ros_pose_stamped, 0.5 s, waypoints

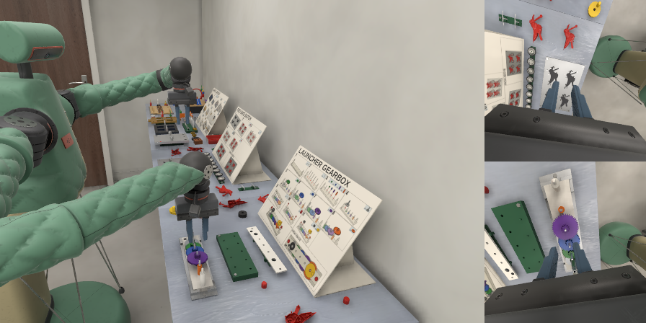R 545 -474 91, 0 0 -100, -100 -4 0, 30. L 567 52 292, 0 0 -100, -100 -3 0, 25. Base. Camera 449 -1209 613, 27 89 -37, 96 -28 3
right_pose: {position: {x: 0.5452, y: -0.4739, z: 0.0914}, orientation: {x: 0.720, y: -0.694, z: 0.001, w: 0.001}}
right_gripper: {position: 0.0299}
left_pose: {position: {x: 0.5672, y: 0.0525, z: 0.2915}, orientation: {x: 0.716, y: -0.698, z: 0.000, w: 0.000}}
left_gripper: {position: 0.0250}
base: {forward: 0.0000, left: 0.0000, turn_left: 0.000}

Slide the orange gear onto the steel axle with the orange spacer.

right_pose: {position: {x: 0.5867, y: -0.2884, z: 0.0806}, orientation: {x: 0.717, y: -0.697, z: 0.000, w: 0.002}}
left_pose: {position: {x: 0.5677, y: 0.0529, z: 0.2909}, orientation: {x: 0.716, y: -0.698, z: 0.000, w: 0.001}}
